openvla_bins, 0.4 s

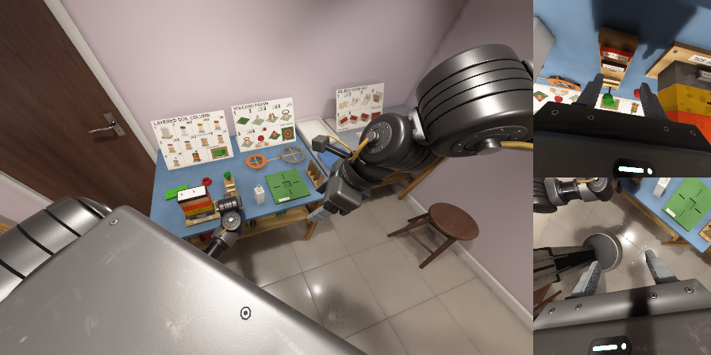R 120 59 418, -30 51 81, 39 -70 59, 74. L -186 120 892, -19 4 98, -95 23 -19, 60. Base. Head 28 50. Camera 840, 0 -64 -77

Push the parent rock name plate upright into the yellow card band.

128 128 128 128 128 128 172 122 86 168 77 140 118 139 128 128 128 128 128
